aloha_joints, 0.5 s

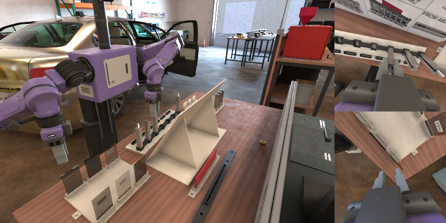R joints 142 118 58 122 -38 -152 17, 320 -500 149, 0 0 -100, 81 -58 0, 30. L joints 111 4 73 95 -44 -87 111, 405 -81 132, 0 -1 -100, 2 -100 1, 17. Torso joints 789. Base. Camera 837 -738 537, -43 78 -45, 88 48 -1
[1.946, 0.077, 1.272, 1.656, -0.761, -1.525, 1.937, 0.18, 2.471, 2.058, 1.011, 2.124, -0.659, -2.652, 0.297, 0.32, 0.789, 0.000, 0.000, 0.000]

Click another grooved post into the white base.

[1.877, 0.065, 1.242, 1.651, -0.848, -1.478, 1.936, 0.00, 2.478, 2.058, 1.001, 2.120, -0.666, -2.649, 0.293, 0.32, 0.790, 0.000, 0.000, 0.000]
